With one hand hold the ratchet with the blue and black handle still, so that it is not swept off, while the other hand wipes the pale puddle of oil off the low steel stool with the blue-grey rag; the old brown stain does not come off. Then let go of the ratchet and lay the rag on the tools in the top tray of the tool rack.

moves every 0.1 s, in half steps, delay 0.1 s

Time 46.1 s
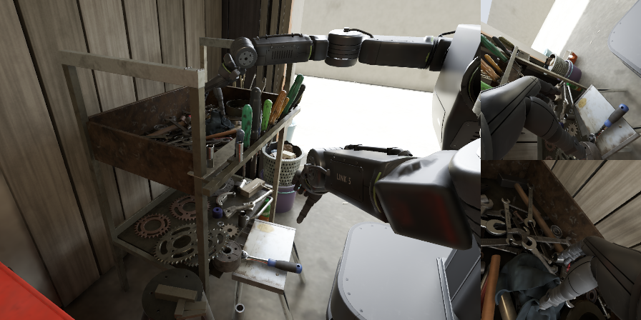C529 R481570455501600500402501521073t513496605i518582607m503581607r488583604l474582589e578521459 L542598373477596512470505405081t513511603i518411604m503411605r489410602l477412586e552524280

hold
hold
hold
hold
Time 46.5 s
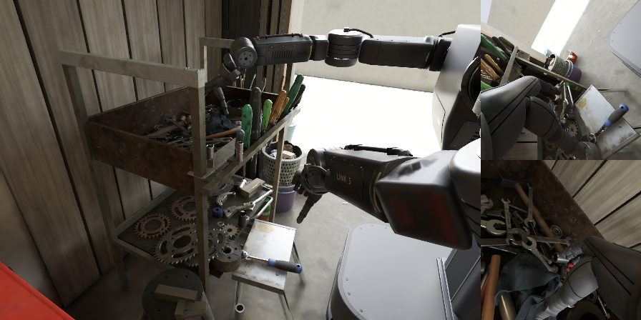C529 R481570455501600500402501521081t513489603i518587605m503589605r489590603l476588586e578521459 L542598373477596512470505405081t513511603i518411604m503411605r489410602l477412586e552524280

hold
R502496502
hold
R504494499e500508500 Le498500502
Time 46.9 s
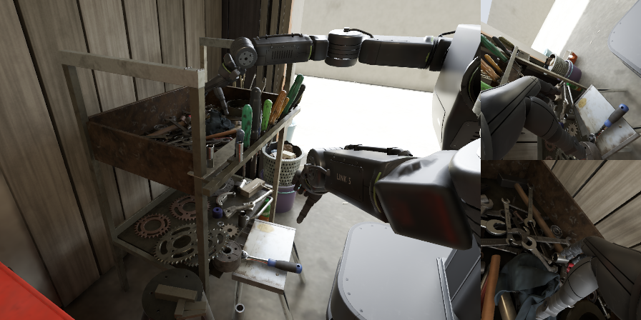C529 R481570455501600500402501521081t513489603i518587605m503589605r489590603l476588586e578520459 L542598373477596512470505405081t513511603i518411604m503411605r489410602l477412586e552524280

R504494499
hold
R502496502
R502496502
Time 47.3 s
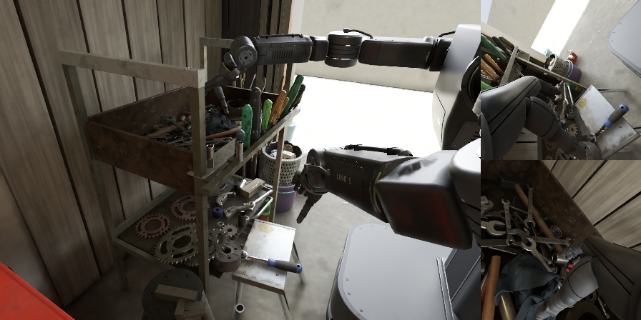C529 R481569455501600500402501521081t513489603i518587605m503589605r489590603l476588586e579521460 L542598373477596512470505405081t513511603i518411604m503411605r489410602l477412586e552524280

hold
R504490499
R504482499
R506464499
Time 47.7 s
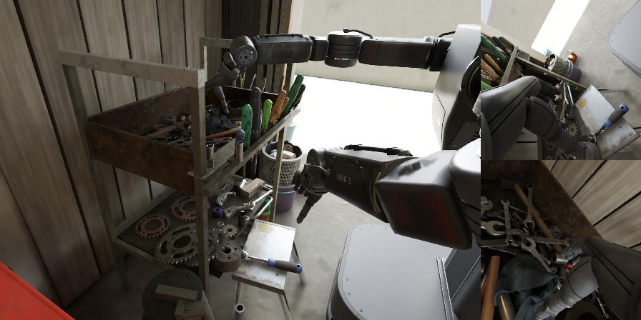C529 R481569455501600500402501521081t513489603i518587605m503589605r489590603l476588586e578521460 L542598373477596512470505405081t513511603i518411604m503411605r489410602l477412586e552524280

R508442498
R510418498
R512398497
R513386495
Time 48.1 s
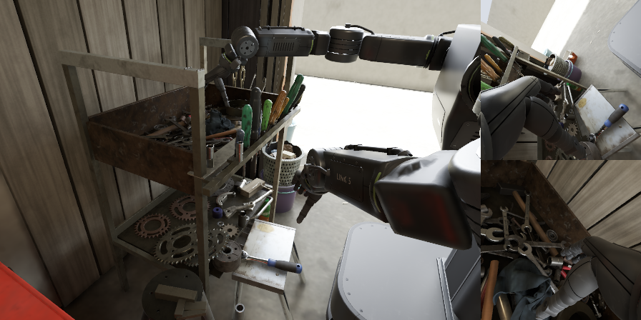C529 R482559455501600500402501521081t513489603i518587605m503589605r489590603l476588586e579515461 L542598373477596512470505405081t513511603i518411604m503411605r489410602l477412586e552524280

R515380493
R525380491e515430503
R538382486
R559392481
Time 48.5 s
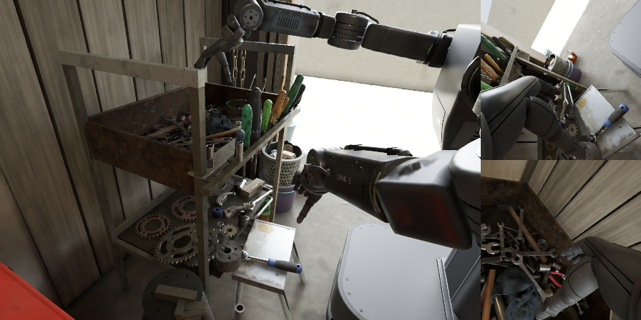C529 R484540453500600500402500521081t513489603i518587605m503589605r489590603l476588586e581504462 L542598373477596512470505405081t513511603i518411604m503411605r489410602l477412586e552524280

R580406474
R600422468e562434568
R611436466e573422564
R611448466e577418551
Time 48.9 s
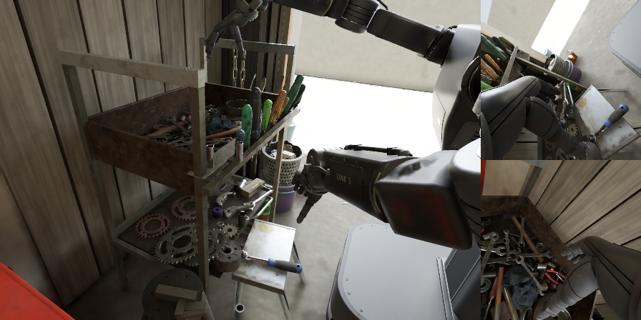C529 R497525449500600501402500521081t513489603i518587605m503589605r489590603l476588586e591493473 L542598373477596513470505405081t513511603i518411604m503411605r489410602l477412586e552524280

R604460469e571426536
R583470476e556444523
R560478483e541460512
R539486490e524474505
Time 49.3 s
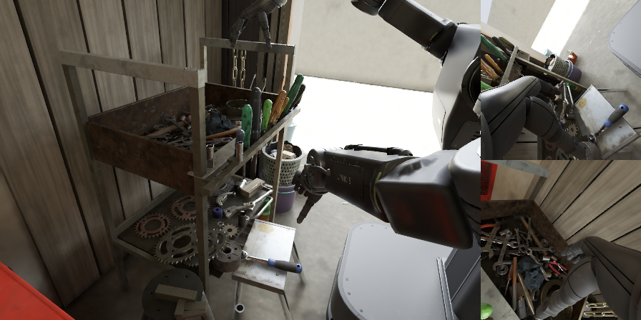C529 R511519444500600501402499521081t513489603i518587605m503589605r489590603l476588586e600484477 L542598373477596513470505405081t513511603i518411604m503411605r489410602l477412586e552524280

hold
hold
hold
hold
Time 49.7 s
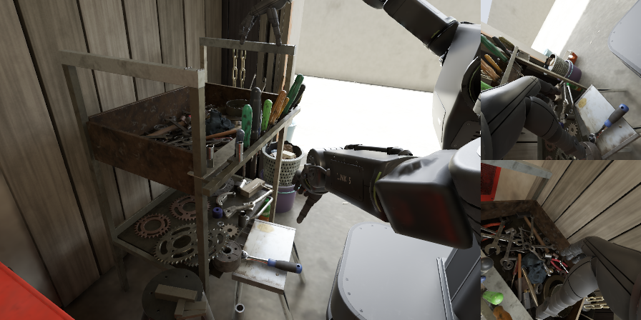C529 R516517443500600500402500521081t513489603i518587605m503589605r489590603l476588586e603480478 L542598373477596513470505405081t513511603i518411604m503411605r489410602l477412586e552524280

hold
hold
hold
hold
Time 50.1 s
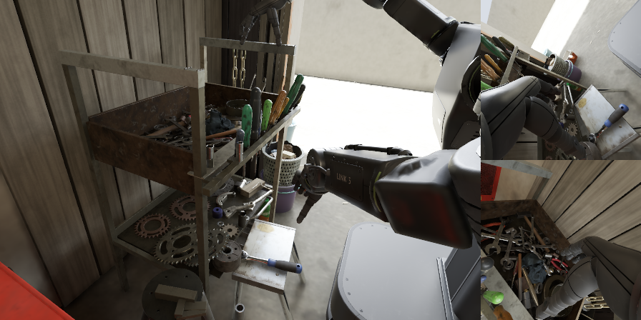C529 R516517443501600500402501521081t513489603i518587605m503589605r489590603l476588586e603480478 L542598373477596512470505405081t513511603i518411604m503411605r489410602l477412586e552524280

hold
hold
hold
hold
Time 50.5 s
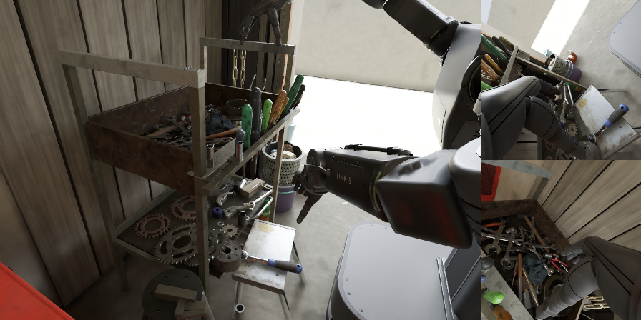C529 R516517443501600500402501521081t513489603i518587605m503589605r489590603l476588586e603480478 L542598373477596512470505405081t513511603i518411604m503411605r489410602l477412586e552524280

hold
hold
hold
hold
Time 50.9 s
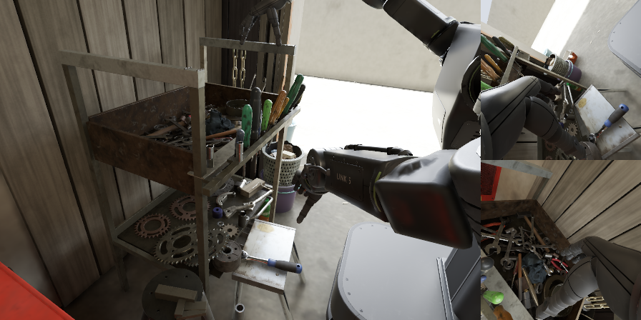C529 R516517443501600500402501521081t513489603i518587605m503589605r489590603l476588586e603480478 L542598373477596512470505405081t513511603i518411604m503411605r489410602l477412586e552524280

hold
hold
hold
hold
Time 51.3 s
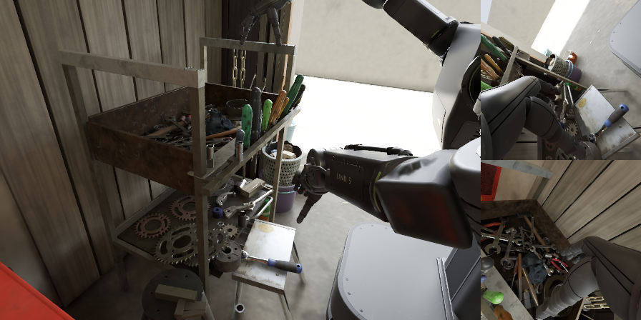C529 R516517443501600500402501521081t513489603i518587605m503589605r489590603l476588586e603480478 L542598373477596512470505405081t513511603i518411604m503411605r489410602l477412586e552524280

hold
hold
hold
hold
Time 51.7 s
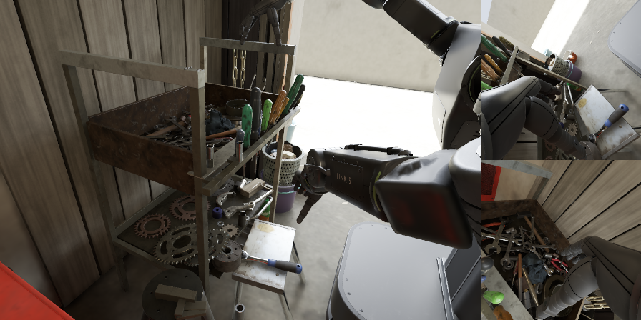C529 R516517443501600500402501521081t513489603i518587605m503589605r489590603l476588586e603480478 L542598373477596512470505405081t513511603i518411604m503411605r489410602l477412586e552524280

hold
hold
hold
hold
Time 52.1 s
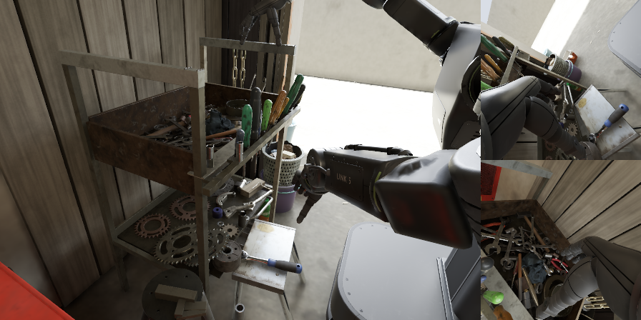C529 R516517443501600500402501521081t513489603i518587605m503589605r489590603l476588586e603480478 L542598373477596512470505405081t513511603i518411604m503411605r489410602l477412586e552524280

hold
hold
hold
hold
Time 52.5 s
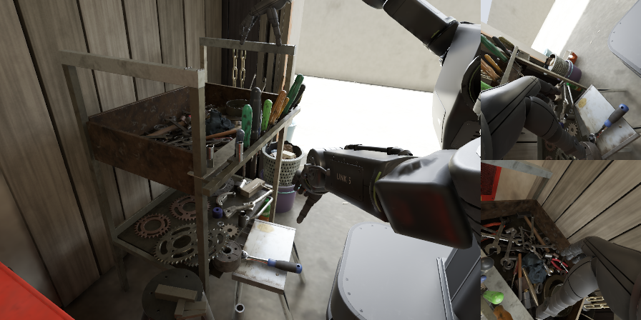C529 R516517443501600500402501521081t513489603i518587605m503589605r489590603l476588586e603480478 L542598373477596512470505405081t513511603i518411604m503411605r489410602l477412586e552524280

hold
hold
hold
hold
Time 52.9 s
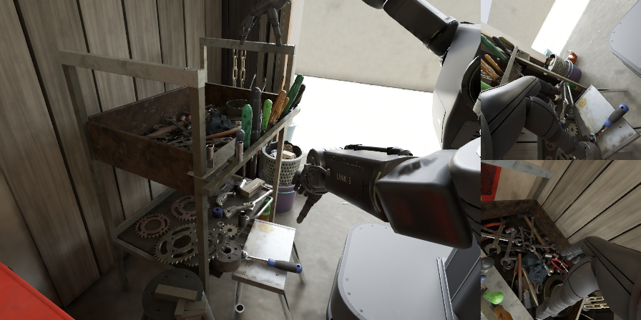C529 R516517443501600500402501521081t513489603i518587605m503589605r489590603l476588586e603480478 L542598373477596512470505405081t513511603i518411604m503411605r489410602l477412586e552524280

hold
hold
hold
hold
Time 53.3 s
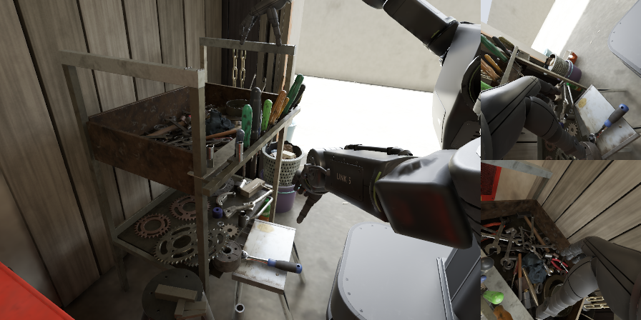C529 R516517443501600500402501521081t513489603i518587605m503589605r489590603l476588586e603480478 L542598373477596512470505405081t513511603i518411604m503411605r489410602l477412586e552524280

hold
hold
hold
hold
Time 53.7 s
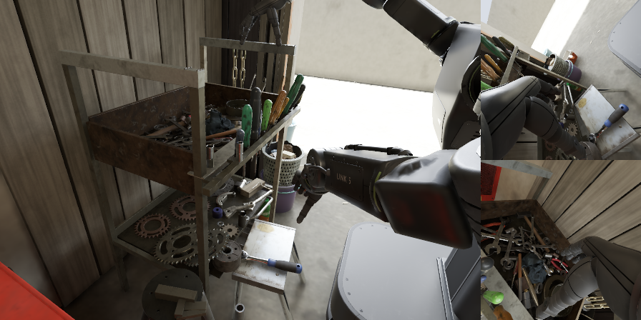C529 R516517443501600500402501521081t513489603i518587605m503589605r489590603l476588586e603480478 L542598373477596512470505405081t513511603i518411604m503411605r489410602l477412586e552524280

done
